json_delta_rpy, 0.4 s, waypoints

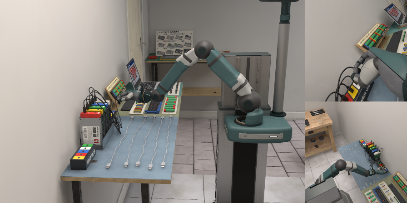R -97 -694 122, 37 -91 -21, -93 -37 -3, 0, tips 17 39 105, 19 52 108, 7 46 62. Base. Camera 1790 -327 681, -95 -8 -29, -8 100 -2

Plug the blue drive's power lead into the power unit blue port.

{"arm": {"position": {"x": -8.5, "y": -34.3, "z": -17.6}, "rotation": {"roll": -3.7, "pitch": -5.0, "yaw": -0.6}, "thumb": {"thumb_x": 1.5, "thumb_y": 10.4, "thumb_z": -5.8}, "index": {"index_x": 2.1, "index_y": -10.9, "index_z": -6.8}, "middle": {"middle_x": 0.0, "middle_y": 0.0, "middle_z": 0.2}}}
